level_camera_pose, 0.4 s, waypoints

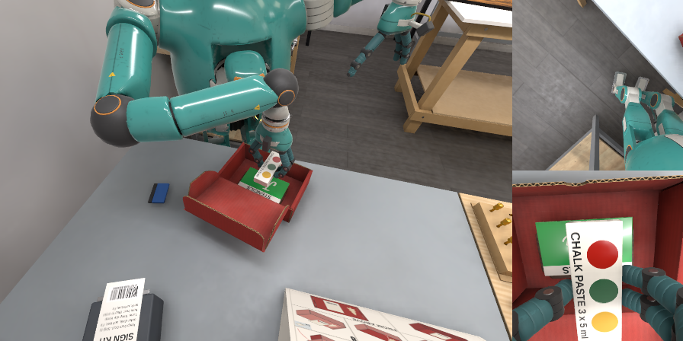R 49 483 407, -1 100 0, 88 1 -47, 35, tips 0 -27 145, 12 26 146, -12 25 146. L 330 303 612, 0 100 1, -89 1 -45, 126, tips 0 88 137, 12 -88 138, -12 -87 138. Base. Camera 607, 2 78 63, 100 -2 0
R512621352499600500588501453035t500500500i500500500m500500500 L582576403500600501411501455126t500500500i500500500m500500500 B500500500

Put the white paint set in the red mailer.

R517624352500600500588500452020t500511497i500492498m500491498 L582576403500600501411500455126i500499500
